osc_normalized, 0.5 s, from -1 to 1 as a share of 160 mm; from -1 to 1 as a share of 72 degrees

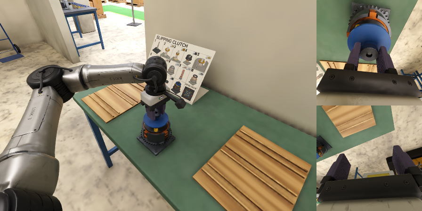R 534 1 392, 0 0 -100, 0 -100 0, 94. L 416 444 164, 0 0 -100, -98 -20 0, 37. Base. Camera 203 72 569, 39 65 -65, 86 -52 0

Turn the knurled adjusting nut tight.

[0.000, 0.000, 0.000, 0.000, 0.000, 0.000, -1.00, -0.001, 0.000, -0.002, -0.002, -0.004, -0.829, 1.00, 0.000, 0.000, 0.000]
